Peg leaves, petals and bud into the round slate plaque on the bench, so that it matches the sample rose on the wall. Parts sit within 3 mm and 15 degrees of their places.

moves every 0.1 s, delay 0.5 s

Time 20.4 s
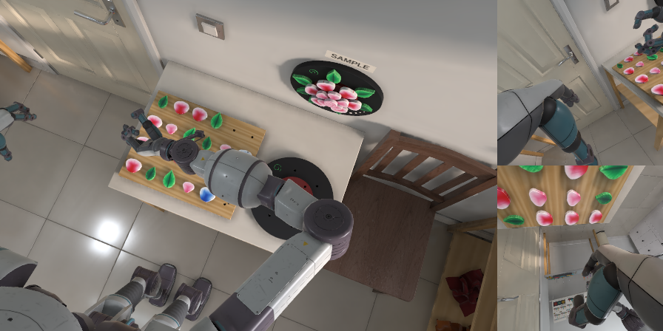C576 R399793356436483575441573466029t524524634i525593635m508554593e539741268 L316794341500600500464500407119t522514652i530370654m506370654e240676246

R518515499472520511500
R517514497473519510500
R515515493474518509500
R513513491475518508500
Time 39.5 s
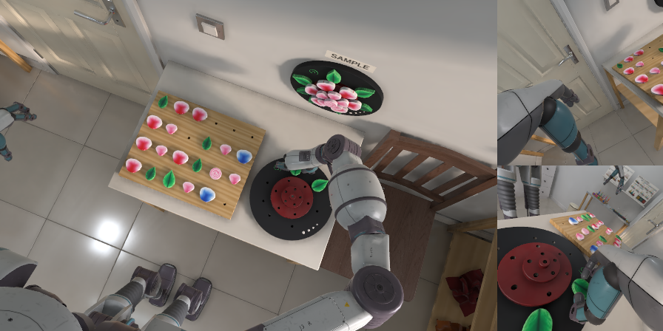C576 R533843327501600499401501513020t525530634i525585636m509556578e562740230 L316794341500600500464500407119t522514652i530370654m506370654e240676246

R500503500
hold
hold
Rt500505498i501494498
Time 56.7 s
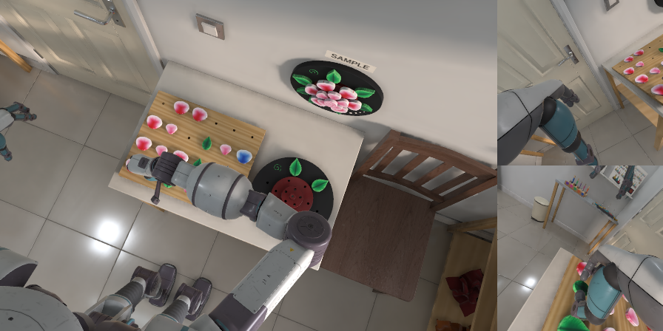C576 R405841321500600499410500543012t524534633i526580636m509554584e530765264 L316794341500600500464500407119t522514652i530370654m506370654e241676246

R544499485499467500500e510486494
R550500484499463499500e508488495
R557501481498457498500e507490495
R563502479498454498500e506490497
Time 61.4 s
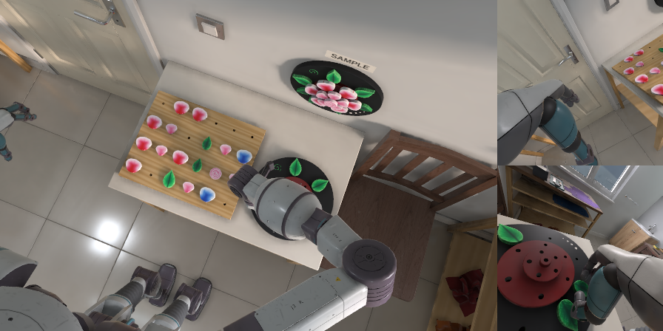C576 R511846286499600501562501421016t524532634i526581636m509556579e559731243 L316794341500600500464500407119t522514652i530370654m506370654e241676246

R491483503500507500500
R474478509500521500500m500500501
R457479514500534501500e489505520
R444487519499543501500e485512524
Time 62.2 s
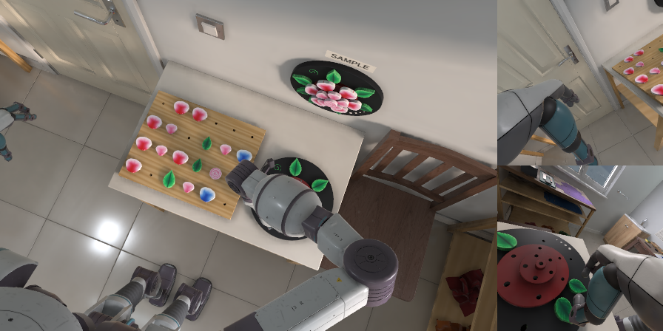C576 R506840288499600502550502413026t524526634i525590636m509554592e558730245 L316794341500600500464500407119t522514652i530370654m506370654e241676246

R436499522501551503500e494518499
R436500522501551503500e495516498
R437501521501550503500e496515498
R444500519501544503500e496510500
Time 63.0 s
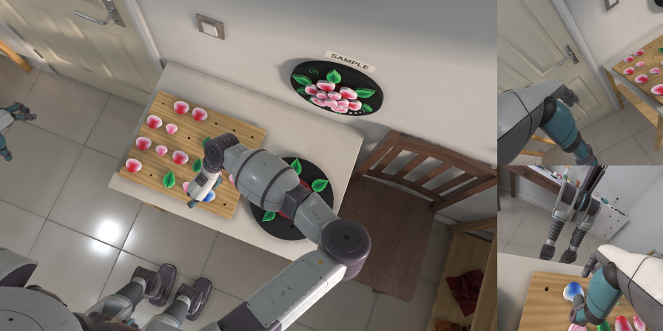C576 R453836305502600500421502439026t524526634i525590636m509554593e547743256 L316794341500600500464500407119t522514652i530370654m506370654e241676246

R481511506502514502500
R492510503502506501500
R497506500501502501500
hold
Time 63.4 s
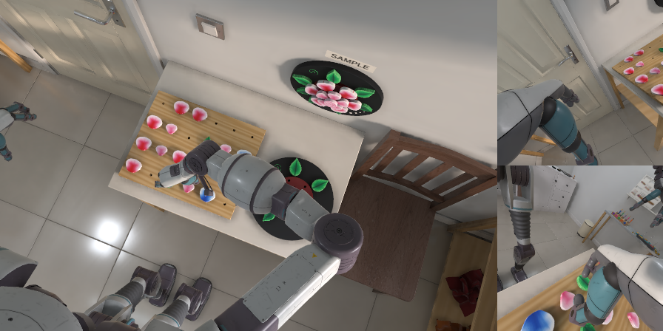C576 R431837313502600499400502494026t524526634i525590636m509554593e544744261 L316794341500600500464500407119t522514652i530370654m506370654e241676246

R500500500
hold
hold
R500505500500501500500
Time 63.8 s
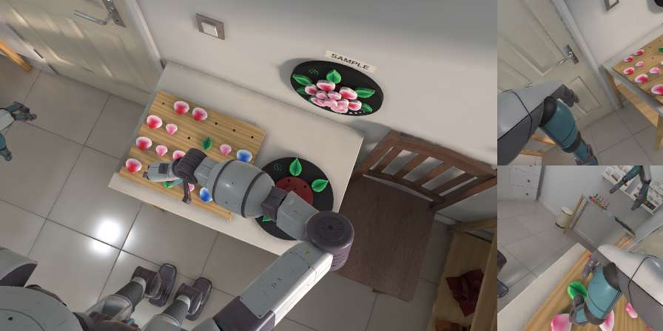C576 R422841316500600499402501519026t524526634i525590636m509554593e541751262 L315794341500600500464500407119t522514652i530370654m506370654e241676246

R500510500499503500500
R500511500
R501509501
R501506501
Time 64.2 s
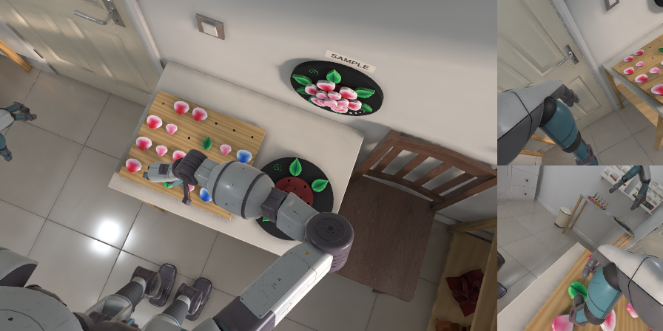C576 R422842316500600500402500519026t524526634i525590636m509554593e541751261 L316794341500600500464500407119t522514652i530370654m506370654e241676246

R500504500
hold
hold
hold
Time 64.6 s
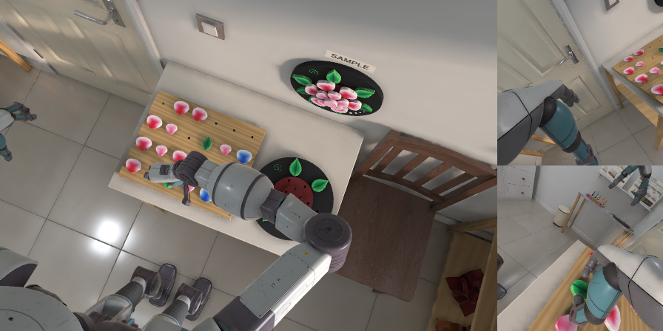C576 R422845316500600499402500522026t524526634i525590636m509554593e540753261 L316794341500600500464500407119t522514652i530370654m506370654e241676246

Rt500504500i500496500
Rt500505500i501495500
Rt500505500i501495500
Ri501495500
Rt500499499i500498499
Rt500501498i500496498m500500498
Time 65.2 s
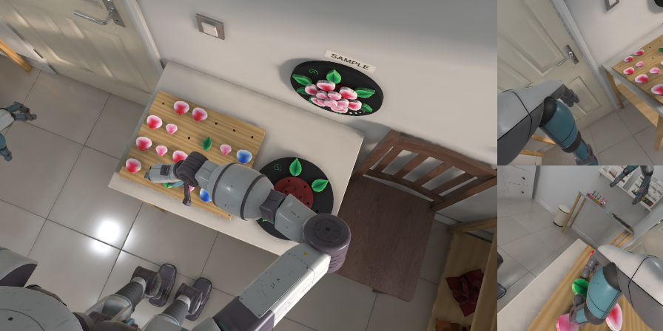C576 R422847316500600499402500522026t524526634i525590636m509554593e540754260 L316794341500600500464500407119t522514652i530370654m506370654e241676246

Rt501505498i501494497m500499496
Rt501506498
R500498500t500507498i501493498m500500496
R500495500t500507498i501492498m500500496
R500489500m500500496
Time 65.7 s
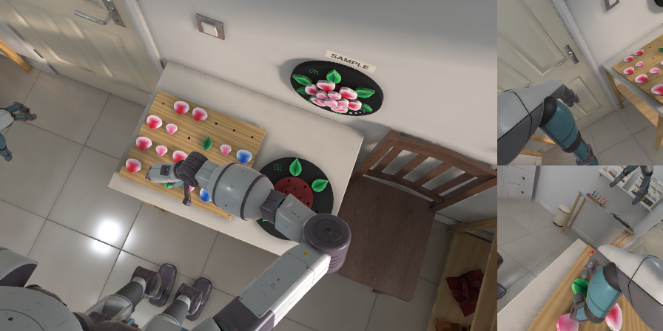C576 R422847316500600499402500522020t524529634i525585636m509554593e540754260 L316794341500600500464500407119t522514652i530370654m506370654e241676246

R500484500m500500496
R504479500500498500500
R513476500500494500500m500500496e510480499
R528477500500489500500
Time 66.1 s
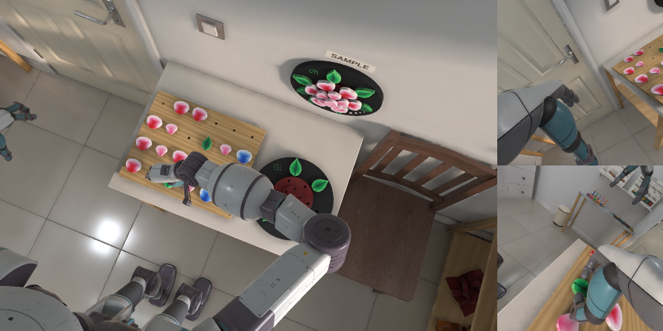C576 R422847316500600499402500522019t525529633i526585635m509553589e540754260 L316794341500600500464500407119t522514652i530370654m506370654e241676246

R545482500500483500500m500500497
R557489499499478499500m500501498
R564494499499474499500
R568499500499472499500m500502498e512493484
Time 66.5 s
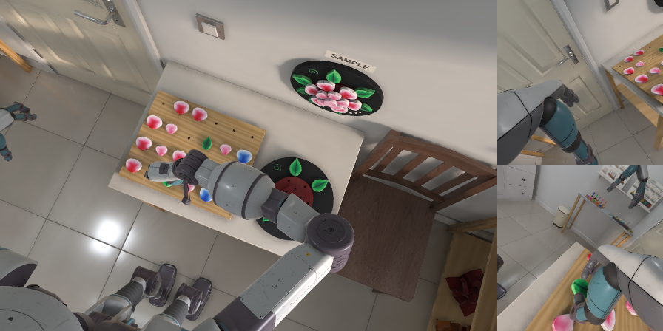C576 R422841316500600499402500522019t524529634i525585636m509554584e542751260 L316794341500600500464500407119t522514652i530370654m506370654e241676246

R570501500499471499500e509492489
R571501500498471499500e507492493
R570501499498471499500e505492497
R570501500499472498500e503490500
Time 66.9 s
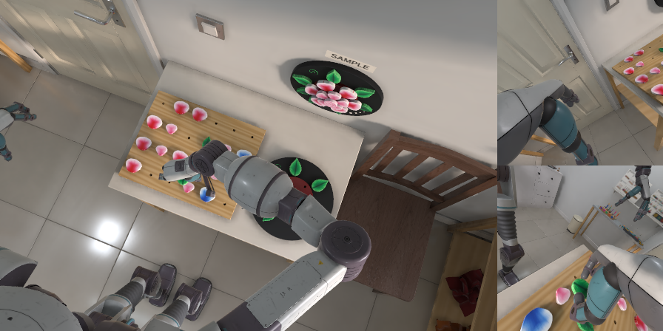C576 R439832316500600500400500497020t524529634i525585636m509554580e549743254 L315794341500600500464500407119t522514652i530370654m506370654e241676246

R570503500499472498500e501490501
R564508499499474498500e499494503
R552515499499478498500e498499505
R538520500499484498500e496503507
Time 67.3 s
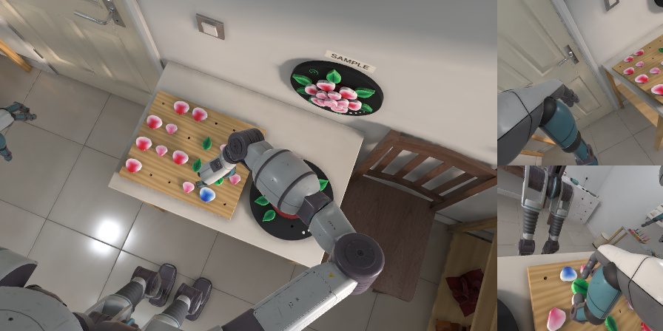C576 R469832315499600501410500457021t524529634i525585636m509556578e554740248 L315794341500600500464500407119t522514652i530370654m506370654e241676246

R521519501499491498500
R508514501
R502509499
hold
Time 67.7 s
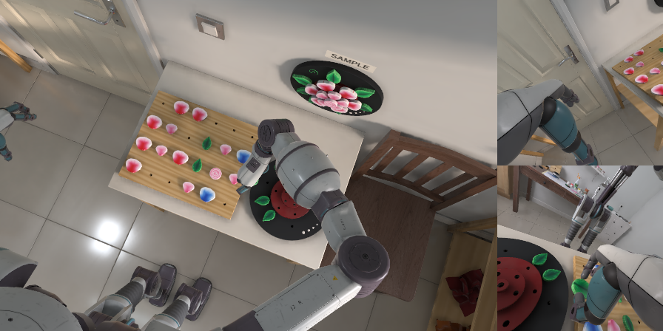C576 R498833315498600501434500425021t524529634i525585636m509556578e555737247 L316794341500600500464500407119t522514652i530370654m506370654e240676246

hold
hold
hold
hold
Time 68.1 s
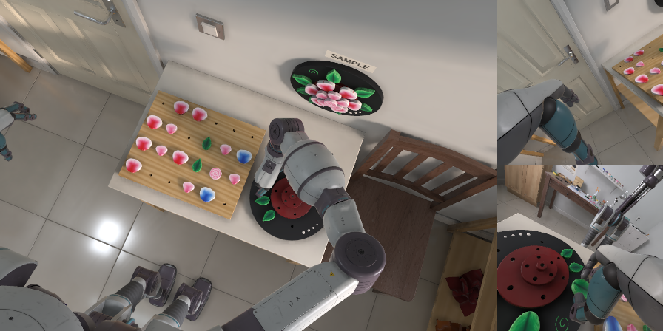C576 R508840316499600500446499416021t524529634i525585636m509556578e554739249 L316794342500600500464500407119t522514652i530370654m506370654e241676246

R499502500500500499500
R499504501
R499505501500500499500
R499504501499500498500
R499504500
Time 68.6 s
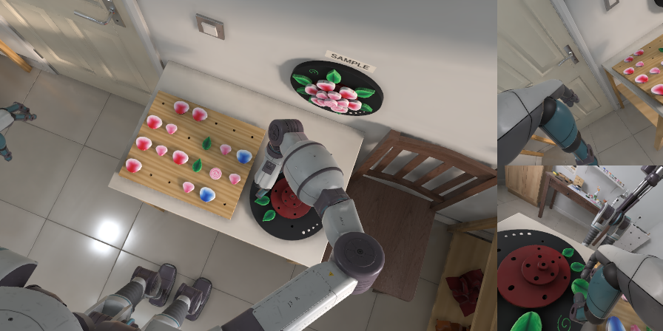C576 R508841315500600500446500416021t524529634i525585636m509556578e554739249 L316794341500600500464500407119t522514652i530370654m506370654e241676246

R500504500
R500505500
R500505500
R500505500
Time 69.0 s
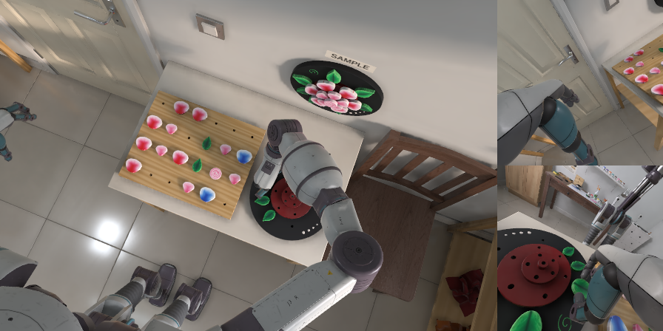C576 R508842316501600500446500416021t524529634i525585636m509556578e553740249 L316794341500600500464500407119t522514652i530370654m506370654e241676246

R501504500
R500503500
R500501500
hold
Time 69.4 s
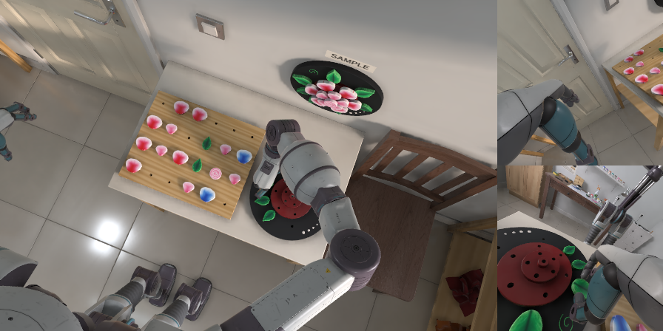C576 R508844316503600499446500416021t524529634i525585636m509556578e552741250 L316794342500600500464500407119t522514652i530370654m506370654e241676246

hold
Rt500505498i501495498
Rt500501499i500498499
R500500500t500499500i500501500
